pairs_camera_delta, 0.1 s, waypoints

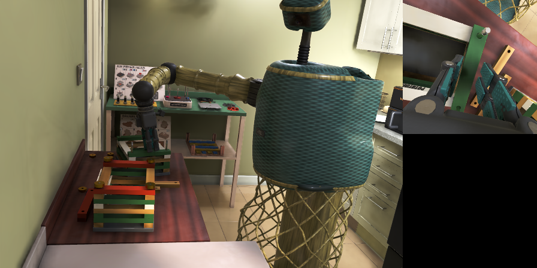R -209 50 1485, 10 95 29, 41 23 -88, 36. Base. Camera 626, 9 -95 -29

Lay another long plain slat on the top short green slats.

position x=+21 y=+6 z=-50 rotation rx=+1.0 ry=+5.7 rz=+2.4 | base forward=+0 left=+0 turn_left=+0.0
